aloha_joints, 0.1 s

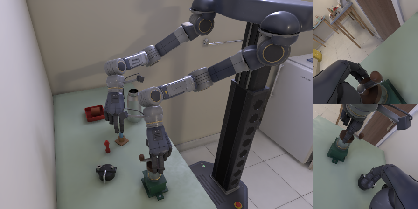R joints 15 60 -60 60 69 -66 -36, 595 -8 1004, 0 0 -100, 41 91 0, 54, tips 15 12 124, 24 81 125, 6 82 126, -10 40 66, -21 39 60. L joints -49 55 70 71 -84 -79 66, 547 213 969, -1 -1 -100, -19 -98 1, 48, tips 16 -15 124, 24 -79 125, 6 -78 125, -10 -40 59, -21 -40 54. Torso joints 702. Base. Camera 796 709 1575, -38 -75 -54, -89 45 1
[-0.852, 0.957, 1.230, 1.244, -1.463, -1.376, 1.160, 0.50, 0.016, -0.015, 0.124, 0.024, -0.079, 0.125, 0.006, -0.078, 0.125, -0.010, -0.040, 0.059, -0.021, -0.040, 0.054, 0.264, 1.043, -1.040, 1.043, 1.211, -1.151, -0.625, 0.56, 0.015, 0.012, 0.124, 0.024, 0.081, 0.125, 0.006, 0.082, 0.126, -0.010, 0.040, 0.066, -0.021, 0.039, 0.060, 0.702, 0.000, 0.000, 0.000]

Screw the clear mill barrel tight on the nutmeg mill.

[-0.953, 0.863, 1.294, 1.470, -1.175, -1.177, 0.598, 0.35, 0.018, -0.044, 0.117, 0.023, -0.063, 0.122, 0.005, -0.063, 0.121, -0.010, -0.041, 0.057, -0.021, -0.041, 0.052, 0.264, 1.044, -1.039, 1.042, 1.212, -1.152, -0.626, 0.56, 0.015, 0.013, 0.124, 0.024, 0.081, 0.125, 0.006, 0.082, 0.125, -0.010, 0.040, 0.065, -0.021, 0.039, 0.060, 0.701, 0.000, 0.000, 0.000]
